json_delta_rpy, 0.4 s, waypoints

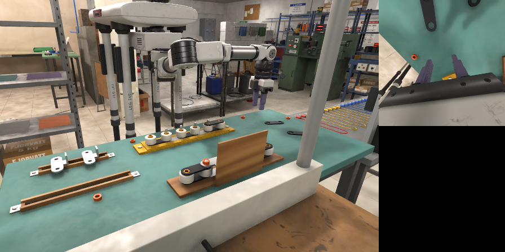R 629 245 100, 0 -1 -100, 94 -35 0, 47. Base. Camera 1245 -577 399, -75 54 -38, 58 81 2

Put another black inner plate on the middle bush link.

{"arm": {"position": {"x": 26.0, "y": 104.5, "z": -20.6}, "rotation": {"roll": 0.6, "pitch": -0.2, "yaw": -5.8}}, "base": {"forward": 0.0, "left": 0.1, "turn_left": 0.0}}
